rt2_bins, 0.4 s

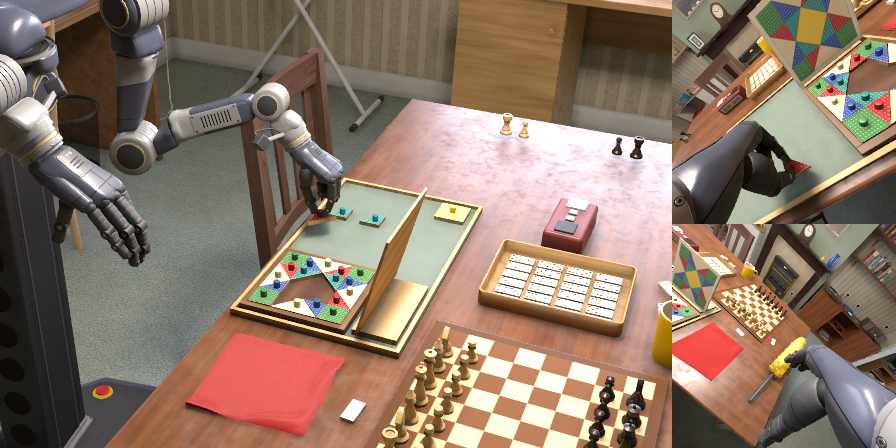R 324 -449 362, 0 0 -100, 100 0 0, 96, tips 15 -12 123, 21 106 124, 4 106 125, -13 107 122, -28 104 102. L 444 221 64, 0 0 -100, -99 14 0, 1, tips 15 -35 124, 16 -58 125, 7 -44 67, -9 -40 60, -21 -40 54. Base. Camera 873 -1413 1024, -20 84 -51, 97 25 2

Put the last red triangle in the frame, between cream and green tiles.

0 128 128 128 128 128 128 0 128 128 128 128 128 128 128 128 128 128 128 128 128 128 128 146 63 133 128 128 128 254 128 128 128 128 128 128 128 128 127 128 127 127 128 128 128 128 128 128
